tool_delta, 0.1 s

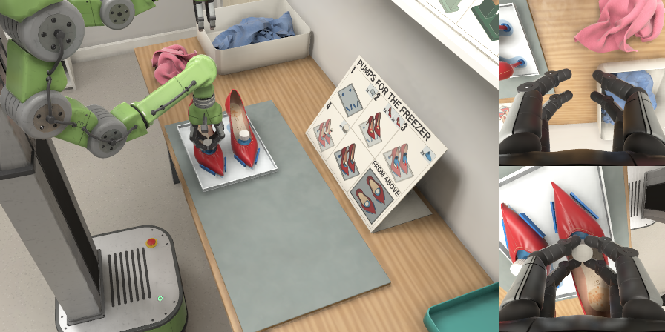R -124 962 1025, 0 100 0, -100 0 -6, 4, tips 19 -8 146, 18 11 146, -18 10 146, -18 -9 145. L -144 781 1390, 0 100 0, -23 0 97, 29, tips 18 22 147, 18 -22 147, -18 -22 147, -18 22 146. Base. Camera 1041, 0 72 69, 100 0 0

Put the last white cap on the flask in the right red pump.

R500500501500500555496t499506497i502492497m502491496r502508496 L500500500500500500501t500501500i500500500m500500500r500500500 B500500500
